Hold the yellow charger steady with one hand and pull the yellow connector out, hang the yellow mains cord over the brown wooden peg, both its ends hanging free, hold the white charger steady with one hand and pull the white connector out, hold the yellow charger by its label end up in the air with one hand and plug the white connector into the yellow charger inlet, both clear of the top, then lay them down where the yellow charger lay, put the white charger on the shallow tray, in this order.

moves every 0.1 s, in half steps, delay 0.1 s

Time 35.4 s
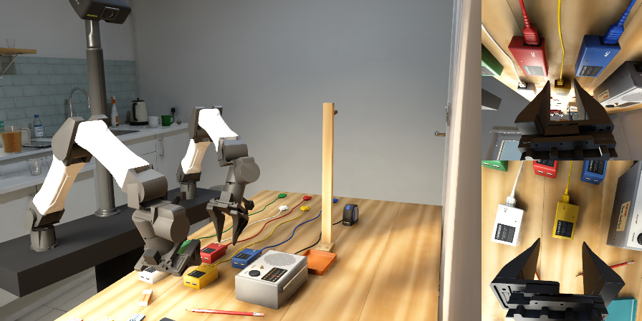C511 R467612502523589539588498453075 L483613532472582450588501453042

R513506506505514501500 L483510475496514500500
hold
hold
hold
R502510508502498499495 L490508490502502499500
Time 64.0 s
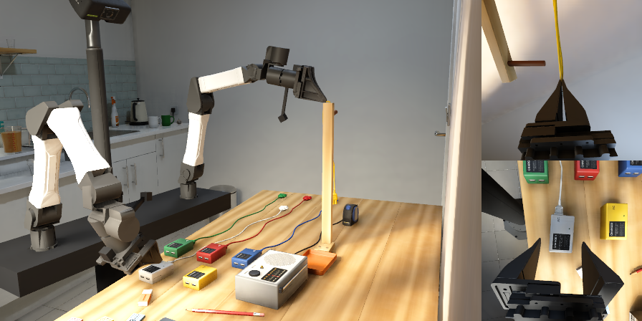C511 R440614516525588540583502444073 L566516595587515453548497588001

hold
hold
hold
hold
hold
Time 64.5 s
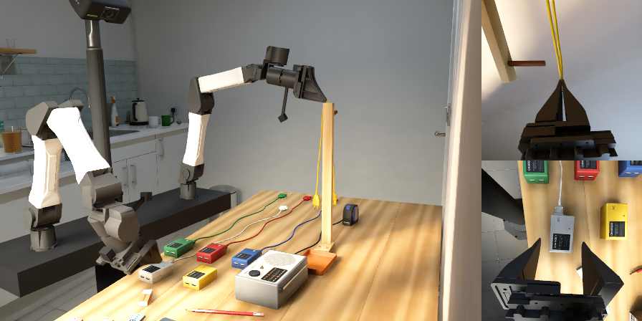C511 R440614516525588540583502444073 L566516595587515453548497588001

hold
hold
hold
hold
hold
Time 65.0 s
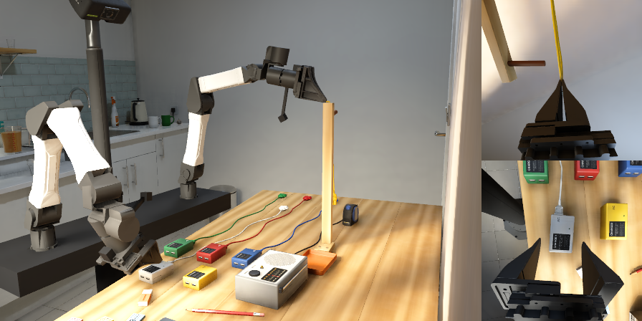C511 R440614516525588540583502444073 L566516595587515453548497588001

hold
hold
hold
hold
hold
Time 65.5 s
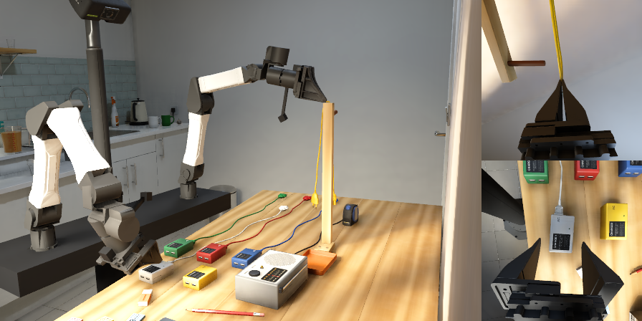C511 R440614516525588540583502444073 L566516595587515453548497588001

hold
hold
hold
hold
hold
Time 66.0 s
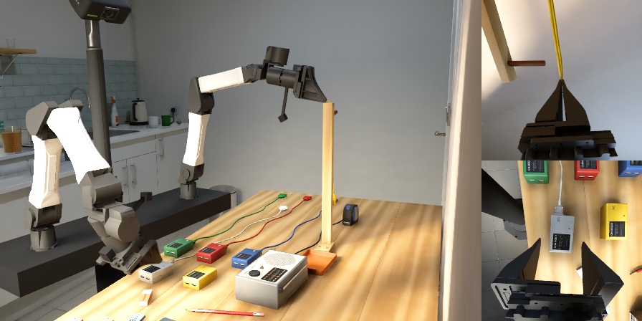C511 R440614516525588540583502444073 L566516595587515453548497588001

hold
hold
hold
hold
hold
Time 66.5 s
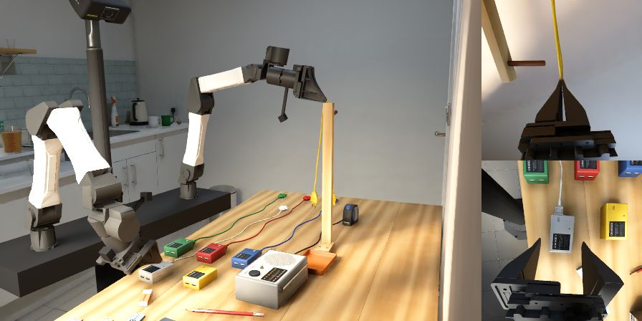C511 R440614516525588540583502444073 L566516595587515453548497588001

hold
hold
hold
hold
hold
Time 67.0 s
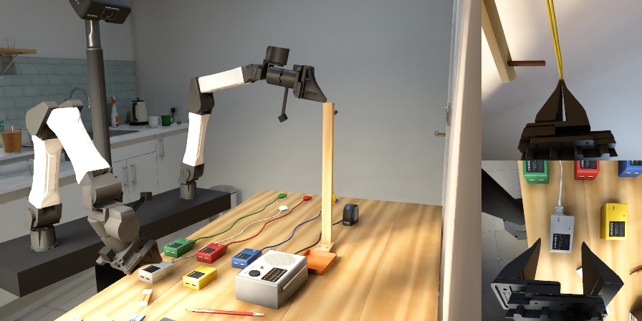C511 R440614516525588540583502444073 L566516595587515453548497588001

L505490493
L510488485
L514486480
L513488479
L513488479
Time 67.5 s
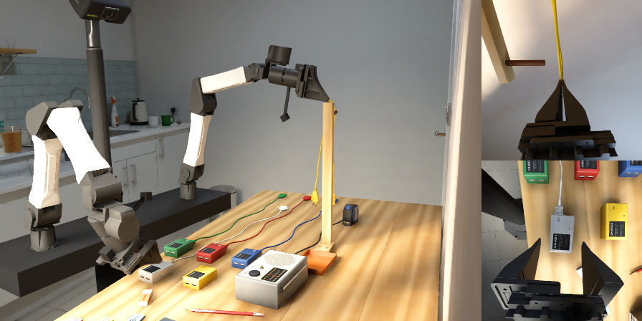C511 R440614516525588540583502444073 L568516592587515454547497588001

L514488480
L514488480
L513490479
L513492479
L514492480
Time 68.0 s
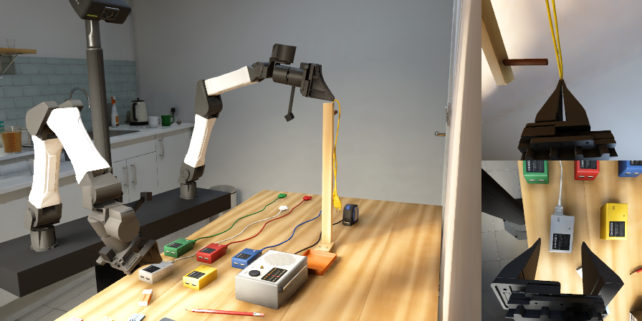C511 R440614516525588540583502444073 L571515588587514453547497588001

L511492487
L505492493
hold
hold
hold
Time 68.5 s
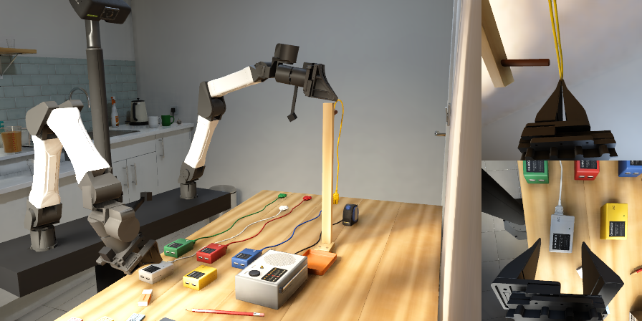C511 R440614516525588540583502444073 L572515586587514453548497588001

hold
hold
L492492493
L484492488
L483496482
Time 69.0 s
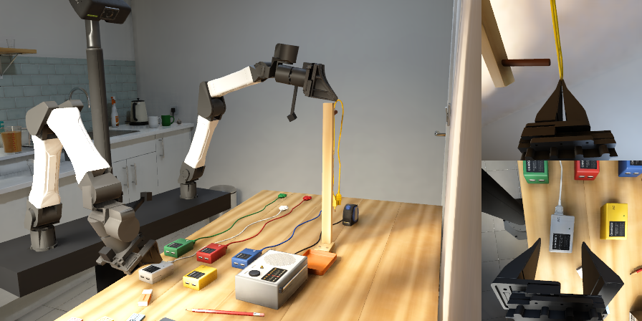C511 R440614516525588540583502444073 L571515585587515453547497588001

L486498480
L488490479
L490482478
L489484474
L488490468
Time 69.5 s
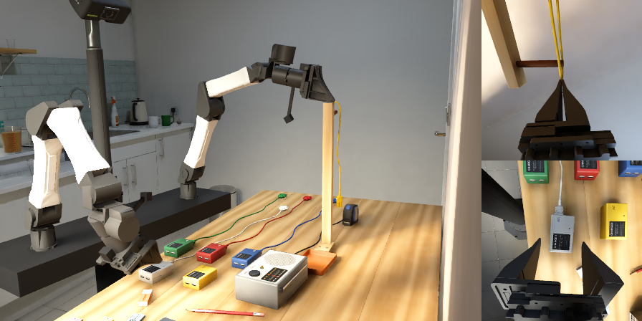C511 R440614516525588540583502444073 L569516580587515454547497588001

L485496462
L483496459
L485494462
L486492469
L492492482
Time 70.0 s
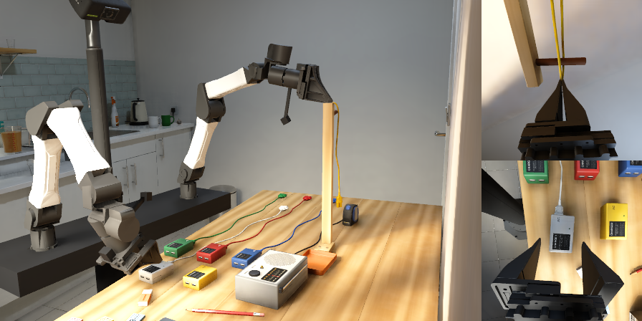C511 R440614516525588540583502444073 L565516572587515454547497588001

hold
hold
hold
hold
hold
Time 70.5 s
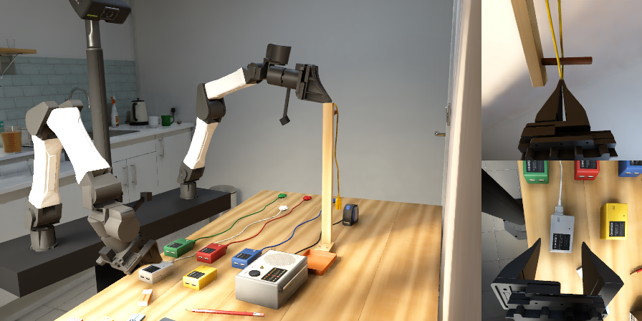C511 R440614516525588540583502444073 L564516571587515453548497588001

L499498498
L497506502
L495516503
L493518504
L494510506
